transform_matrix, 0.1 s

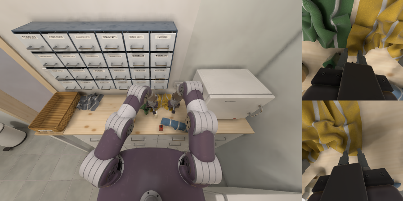R 555 -194 33, 20 0 -98, 0 -100 0, 30. L 550 -10 30, 20 0 -98, 0 -100 0, 30. Base. Head 0 52. Camera 20 -1 827, 62 0 -78, 0 -100 0
right matrix: 0.979 -0.004 0.205 0.555 -0.004 -1.000 0.003 -0.194 0.205 -0.004 -0.979 0.033; gripper: 0.030
left matrix: 0.980 -0.005 0.200 0.550 -0.004 -1.000 -0.003 -0.010 0.200 0.003 -0.980 0.030; gripper: 0.030
base: 0.000 0.000 0.000
head: -0.001 0.899

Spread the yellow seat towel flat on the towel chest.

right matrix: 0.979 -0.003 0.205 0.555 -0.004 -1.000 0.003 -0.195 0.205 -0.004 -0.979 0.027
left matrix: 0.980 -0.005 0.199 0.550 -0.004 -1.000 -0.003 -0.012 0.199 0.003 -0.980 0.024
head: 0.002 0.899
